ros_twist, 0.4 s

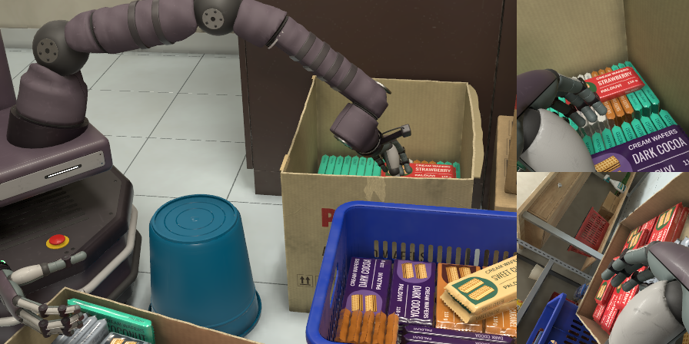R 531 -3 379, 48 88 8, 88 -47 -10, 114, tips 15 -24 137, 21 109 141, 4 109 141, -13 110 136, -28 111 118. L 494 773 265, 27 32 -91, 72 -69 -3, 93, tips 15 12 139, 21 -96 141, 4 -96 141, -12 -97 136, -27 -99 121. Camera 1594 -291 1198, -73 45 -51, 55 83 -5

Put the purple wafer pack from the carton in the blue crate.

right_twist: {linear: {x: 0.000, y: 0.000, z: 0.000}, angular: {x: 0.00, y: 0.00, z: 0.00}}
right_gripper: {position: 0.114}
right_thumb: {thumb_x: 0.000, thumb_y: 0.000, thumb_z: 0.000}
right_index: {index_x: 0.000, index_y: 0.000, index_z: 0.000}
right_middle: {middle_x: 0.000, middle_y: 0.000, middle_z: 0.000}
right_ring: {ring_x: 0.000, ring_y: 0.000, ring_z: 0.000}
right_little: {little_x: 0.000, little_y: 0.000, little_z: 0.000}
left_twist: {linear: {x: 0.059, y: 0.068, z: -0.140}, angular: {x: -0.13, y: 0.04, z: -0.02}}
left_gripper: {position: 0.090}
left_thumb: {thumb_x: 0.000, thumb_y: 0.000, thumb_z: -0.001}
left_index: {index_x: 0.001, index_y: 0.004, index_z: 0.001}
left_middle: {middle_x: 0.000, middle_y: 0.005, middle_z: 0.000}
left_ring: {ring_x: 0.000, ring_y: 0.005, ring_z: 0.000}
left_little: {little_x: 0.000, little_y: 0.005, little_z: 0.000}
